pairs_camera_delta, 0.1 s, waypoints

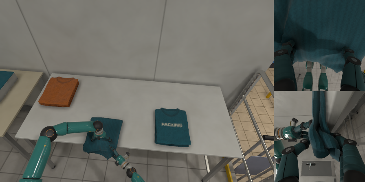R -200 443 1359, -69 -57 45, -4 64 77, 35, tips 0 -27 145, 12 26 147, -12 25 147. L -275 386 1393, -3 63 78, 99 10 -4, 126, tips 0 74 146, 12 -74 147, -12 -74 147. Base. Camera 1332, 4 -67 -74

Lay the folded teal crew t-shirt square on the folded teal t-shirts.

R: position x=+0 y=+0 z=+0 rotation rx=+0.5 ry=+0.0 rz=+0.1 grip=-6 thumb thumb_x=+0 thumb_y=+5 thumb_z=+0 index index_x=+0 index_y=-5 index_z=+0 middle middle_x=+0 middle_y=-5 middle_z=+0 | L: position x=+0 y=+0 z=+1 rotation rx=+0.2 ry=+0.0 rz=-0.2 thumb thumb_x=+0 thumb_y=-1 thumb_z=+0 index index_x=+0 index_y=+1 index_z=+0 middle middle_x=+0 middle_y=+0 middle_z=-1 | base forward=+0 left=+0 turn_left=+0.0
